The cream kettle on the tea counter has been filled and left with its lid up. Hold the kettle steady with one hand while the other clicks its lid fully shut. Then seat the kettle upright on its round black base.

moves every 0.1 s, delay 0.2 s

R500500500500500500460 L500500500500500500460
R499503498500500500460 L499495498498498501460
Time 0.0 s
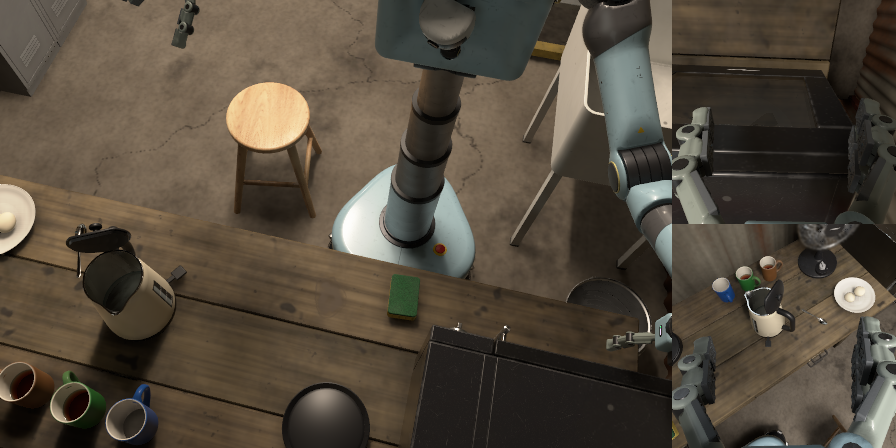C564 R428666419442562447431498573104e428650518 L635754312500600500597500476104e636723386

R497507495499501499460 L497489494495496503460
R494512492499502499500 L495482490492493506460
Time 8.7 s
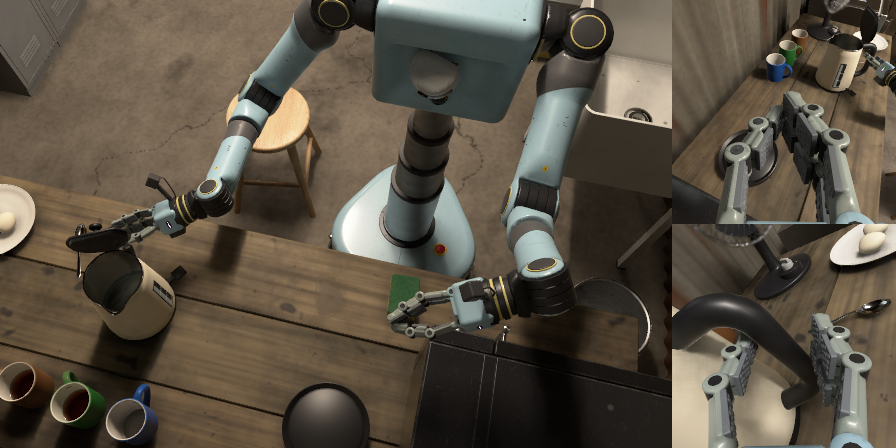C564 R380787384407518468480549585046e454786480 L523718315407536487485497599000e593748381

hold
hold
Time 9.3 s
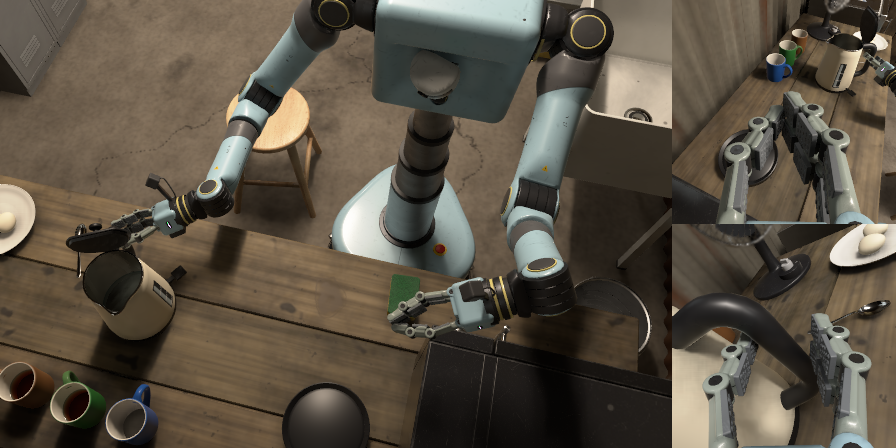C564 R380787384407518468480548586045e453786480 L523718315407536487485497599000e593748381

R505466498 L502495502
R508460495493498500500 L502495501
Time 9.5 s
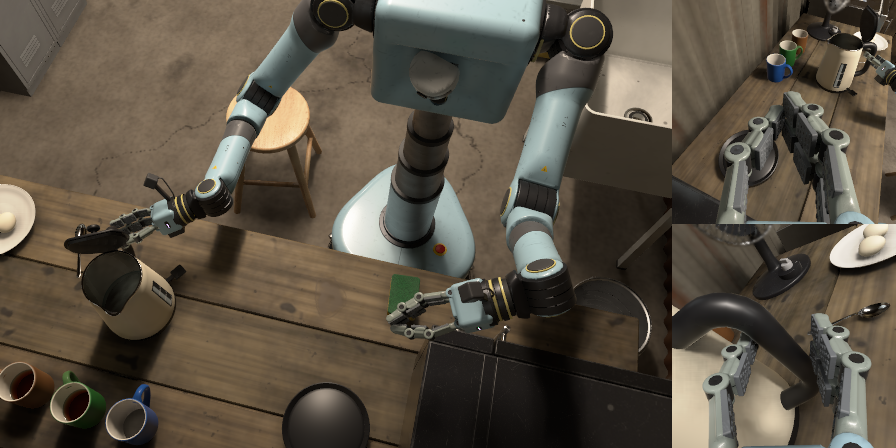C564 R380784384407520469481545587046e452785479 L522717314407536487485497599000e593747381

R514460490494495500500 L501496500
R520462484494492500500 L502496500
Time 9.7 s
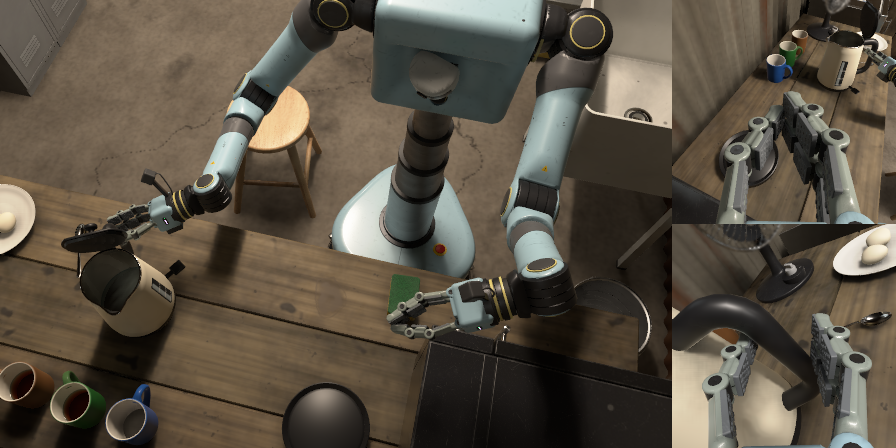C564 R381777384407519468479546587046e450783479 L522716315407536487485497599000e593747381

R530466477493489499500 L502495501
R538472471493486498500 L502495501499500500500
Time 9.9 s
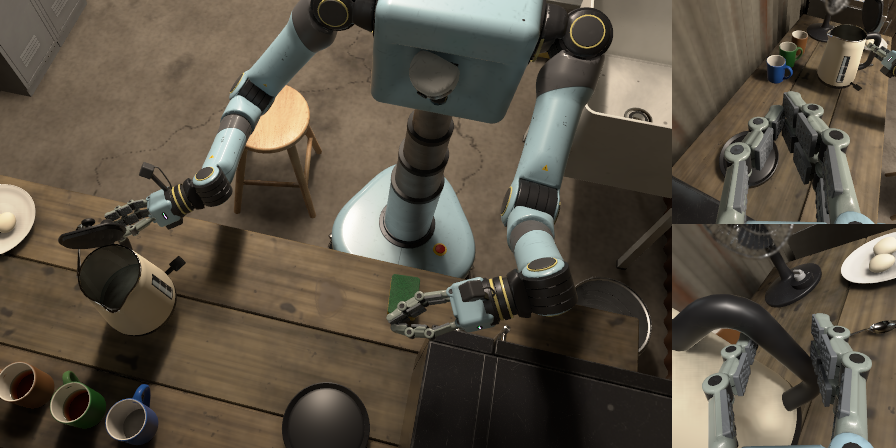C564 R384770381409519464476545586046e449783477 L522716314407536487485497599000e593746381

R542479467494485499500 L502495500
R543485465494484499500 L501496500
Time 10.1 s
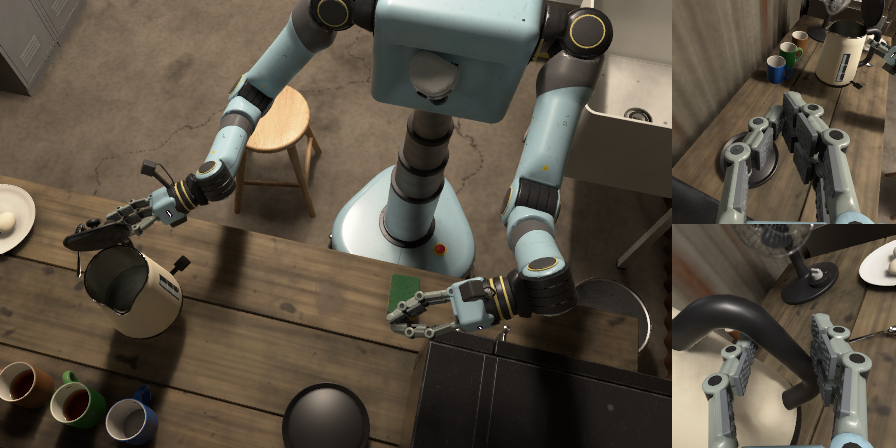C564 R388766377411520458471546584046e450783475 L522715314407536487485497599000e593746380

R544488464494484498500 L501496501
R544490464494484497500 L501495501
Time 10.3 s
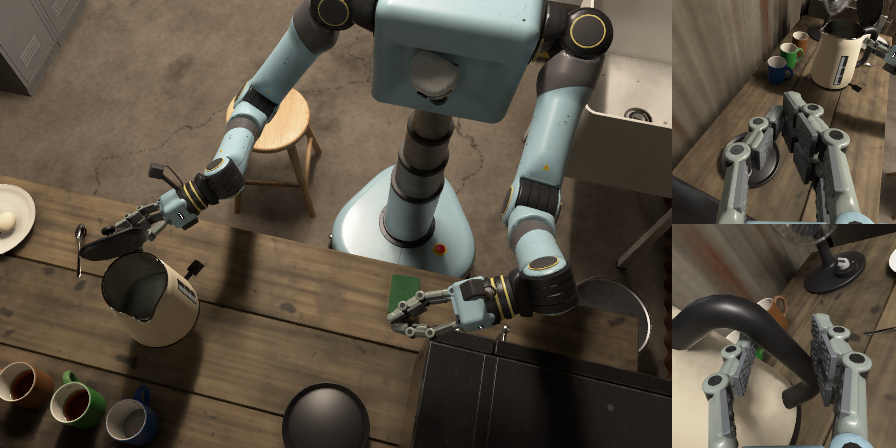C564 R399761368418519447460546579046e456786469 L522714314408536487485498599000e593745380

R544492464494485497500 L501494501499500501500
R544494464494485497500 L501495501
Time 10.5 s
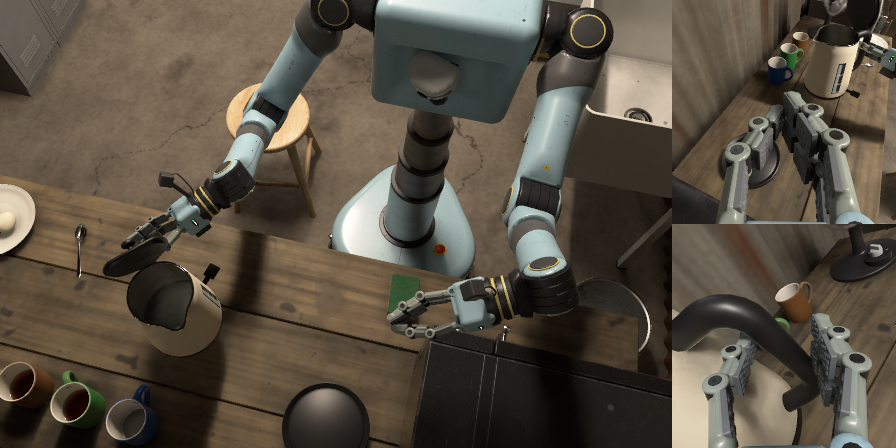C564 R408760360424520438451546574046e462788464 L522714314408536487485498599000e593744380

R544494464495485497500 L501496501
R544495464495485496500 L501495501
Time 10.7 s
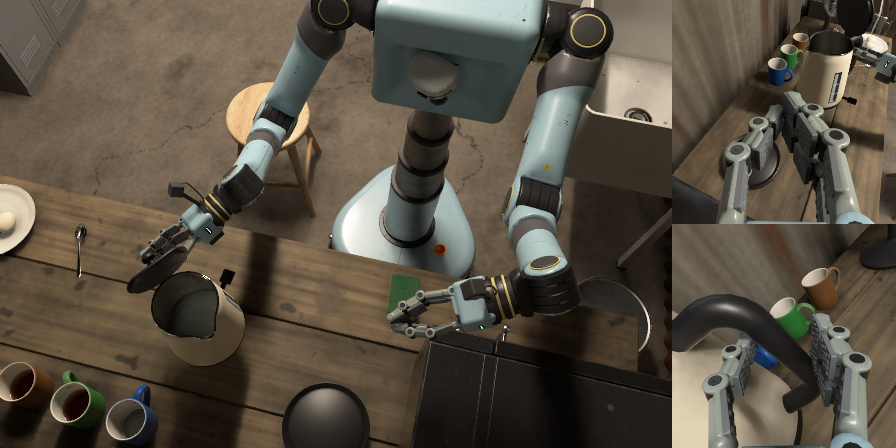C564 R416759352431519430443546568046e468790459 L522713314407535487485498599000e593744380

R544495464495485495500 L501494501
R544495464495485495500 L502495501
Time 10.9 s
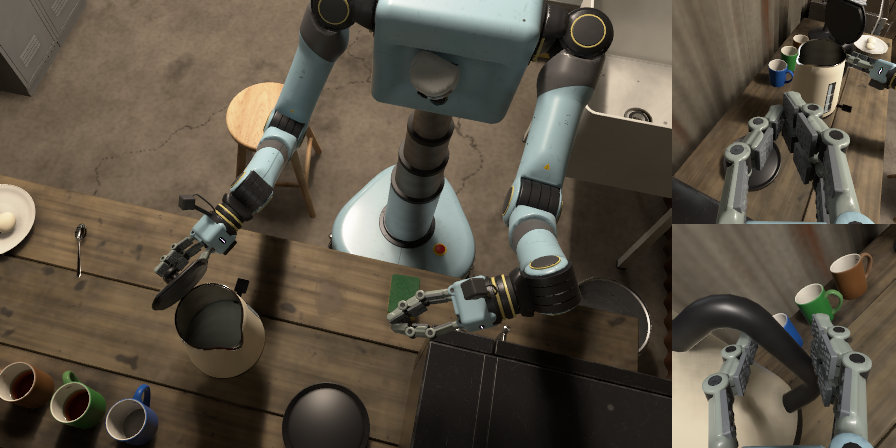C564 R425759344439519423436545562046e474790454 L522712313407535487485498599000e593743380

R545495464495486496500 L501495501
R545495464495486495500 L501495501
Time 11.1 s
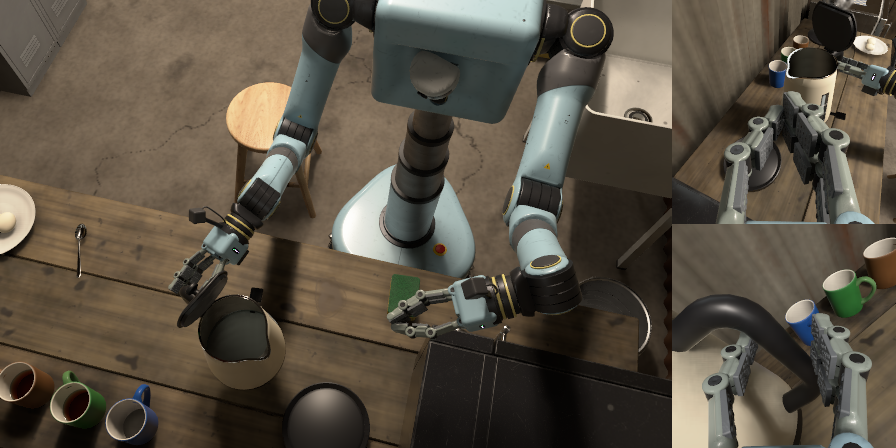C564 R434758336448519417430546555046e479790449 L522711313407535486485498599000e593743379

R544496465496486495500 L501495501499500500500
R542495467496487495500 L501496501
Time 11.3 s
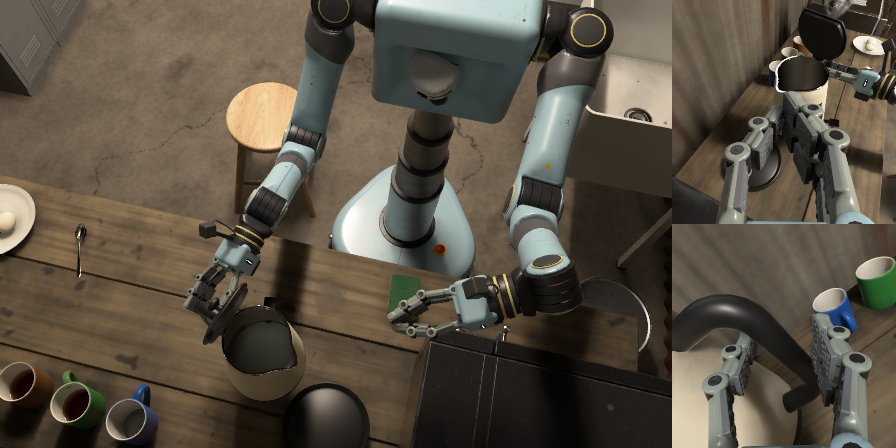C564 R443758328456519412425546548046e485789444 L522710313407535487485498599000e593742379

R539496471497488495500 L501495501
R536495474497489494500 L501494501
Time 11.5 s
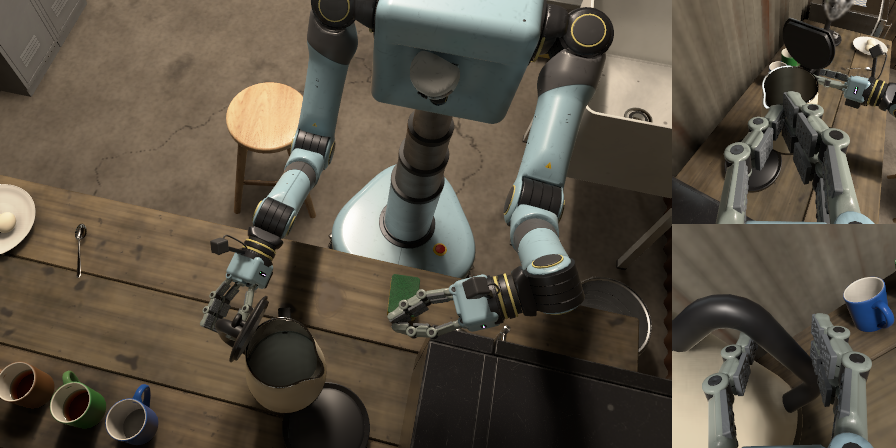C564 R451758320465519408421546540046e489787440 L522710313407535486485499599000e593741379

R531496477497490494500 L500494501
R527496481497492494500 L500495501
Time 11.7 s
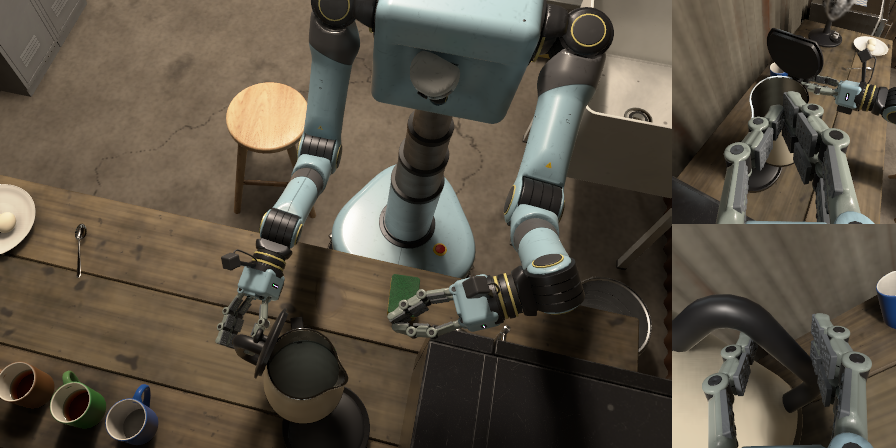C564 R459758314472519406418546534046e492785436 L522709313407535486485499599000e593741379

R522496485497494495500 L500496502
R519496489498495494500 L501496502
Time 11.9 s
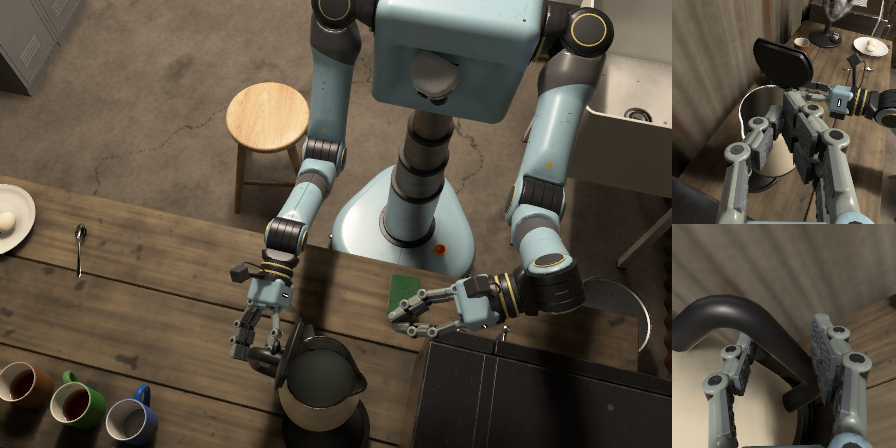C564 R464758309479519404416546528046e494783433 L522708312407535486485499599000e593740378

R514496492498496494500 L501496502499499501500
R510496496
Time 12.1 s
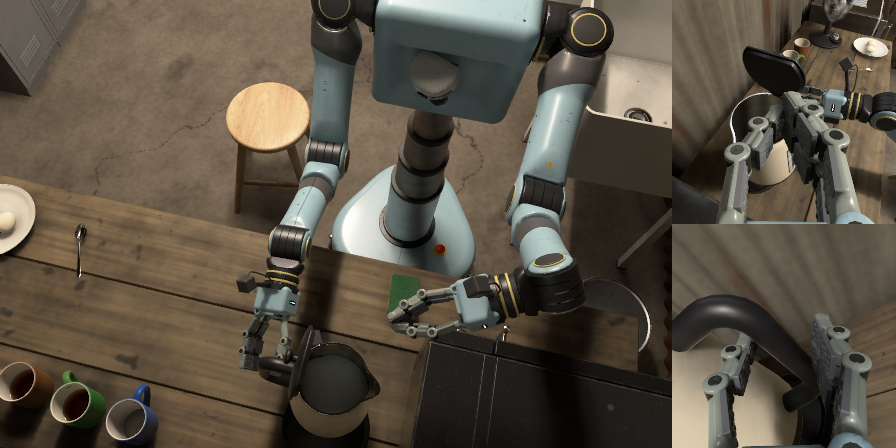C564 R468758305482519403415546525046e496782431 L522707312407535486485499599000e593739378

R505496499498499495500 L500498502500500500500
R503495501
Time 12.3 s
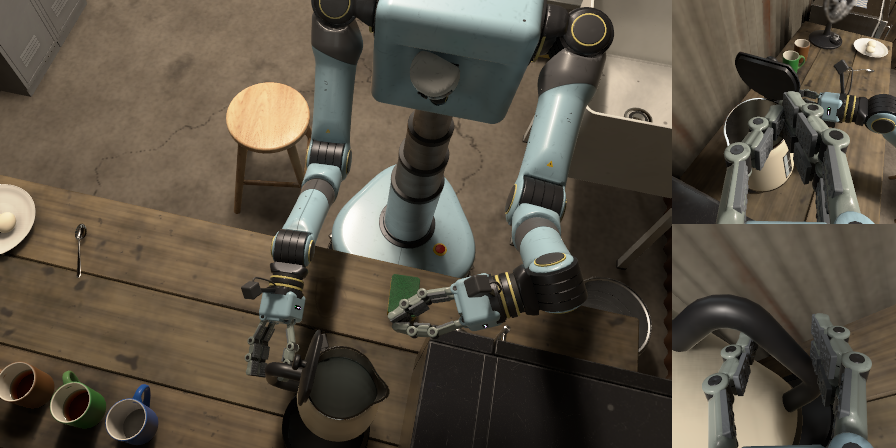C564 R471758303485519403414546523046e496781430 L522707312407534485484499599000e593740378

R501495502497499493500
hold
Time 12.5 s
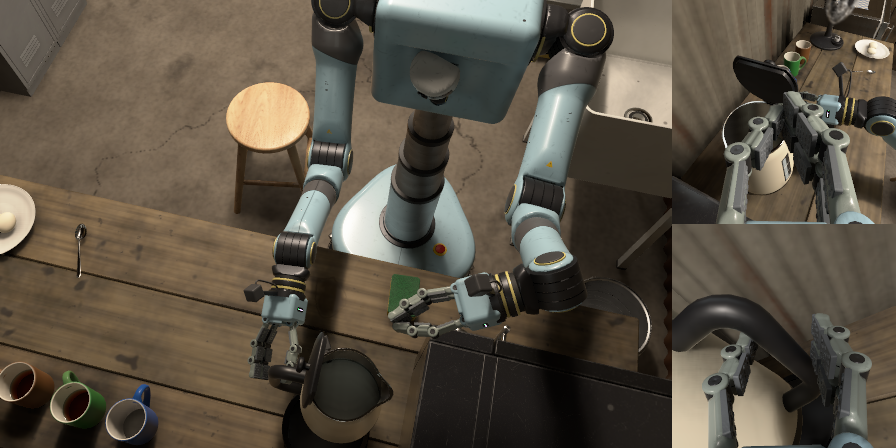C564 R471758303485519403414546522046e496781430 L522707312407534486484499599000e593739378

R501496502497500493500
hold
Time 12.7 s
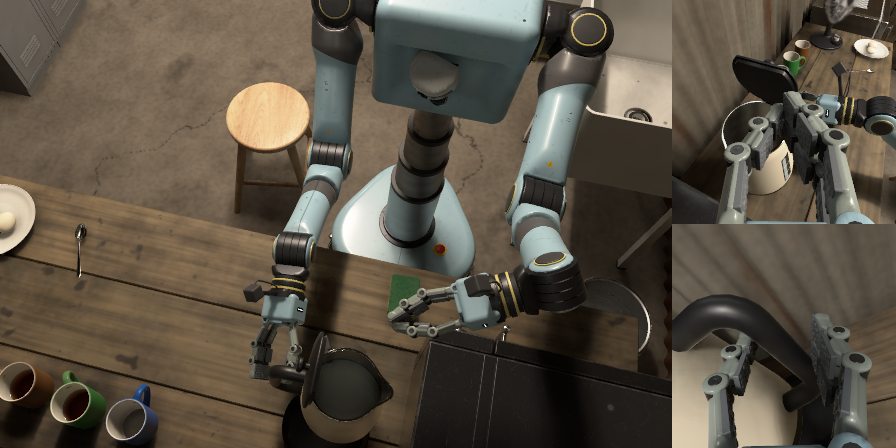C564 R471758303486518403415548521046e496781430 L522707312407535486484499599000e593739378

R501496502498500494500
R501495502498500494500
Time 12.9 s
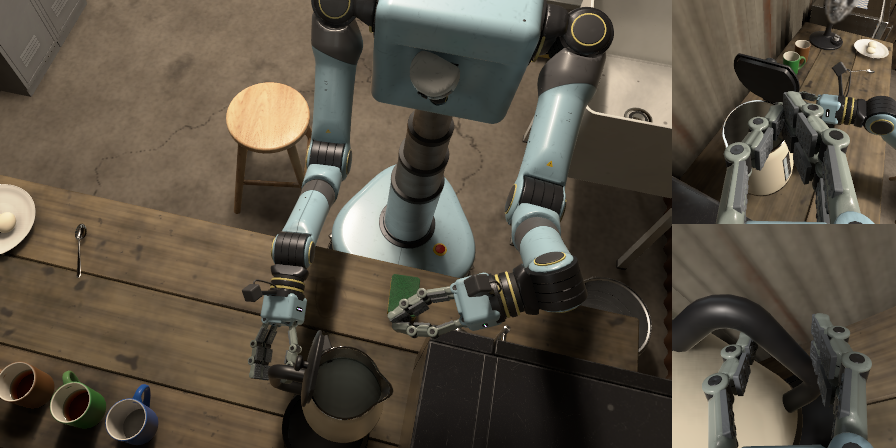C564 R471758303486518403415549521046e496781431 L522707312407535486484499599000e593739378

hold
hold
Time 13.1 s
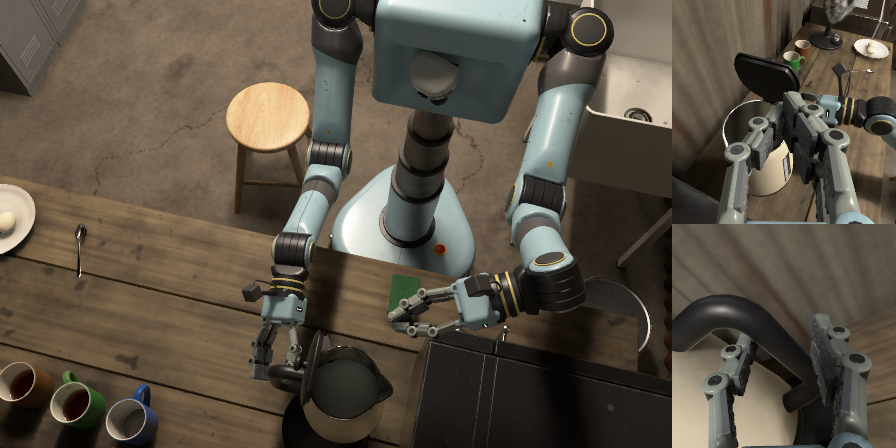C564 R471758303486518403416550521046e496781430 L522707312407535486484499599000e593739378

hold
hold
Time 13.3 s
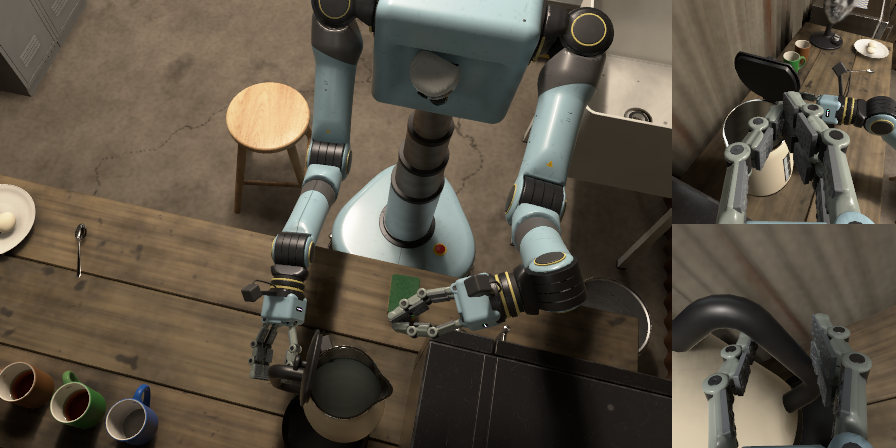C564 R471758303487518403416550521046e496781430 L522707312407535486484499599000e593739378

L501498503
R501494503 L502497504
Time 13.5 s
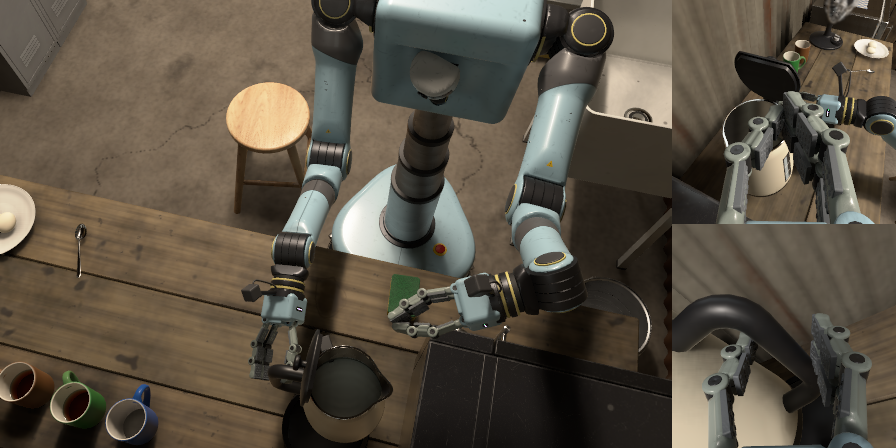C564 R471758303486518403416550521046e496781430 L522707312407535486484499599000e593739378

hold
L501498503
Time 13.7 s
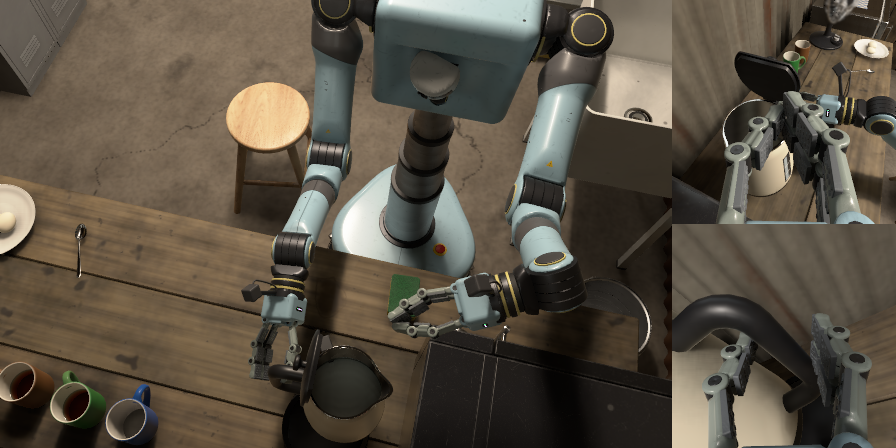C564 R471758303486518403416550521046e496781430 L522707312407535486484499599000e593739378

R501496502
hold
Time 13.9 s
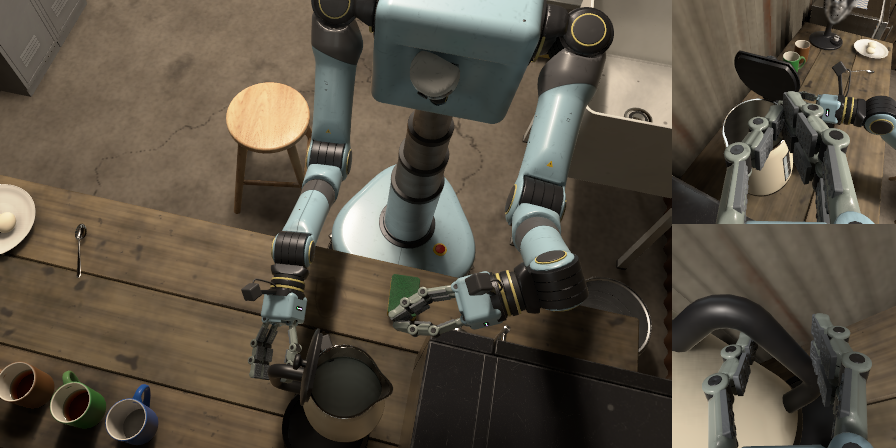C564 R472758303487518403416550521046e496781430 L522706313407535486484499599000e593739378

L497498502
L487497500
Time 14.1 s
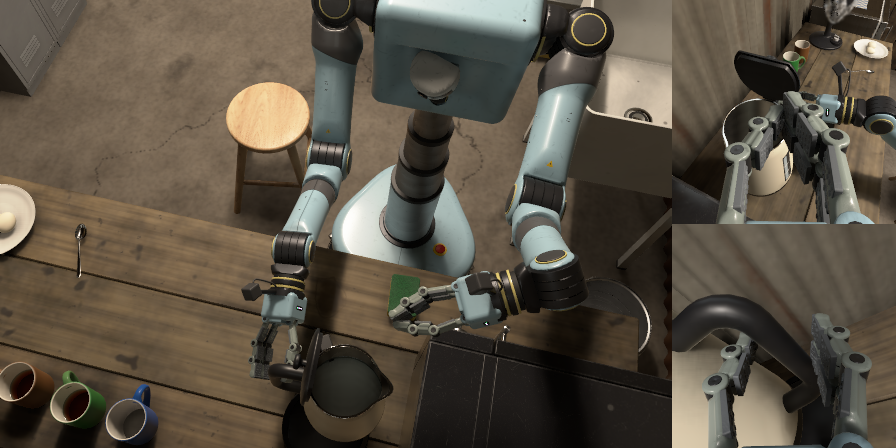C564 R472758303486518403416550521046e496781431 L522707313407535486484499599000e593739378

L476496498499499500500
L467496497499498500500
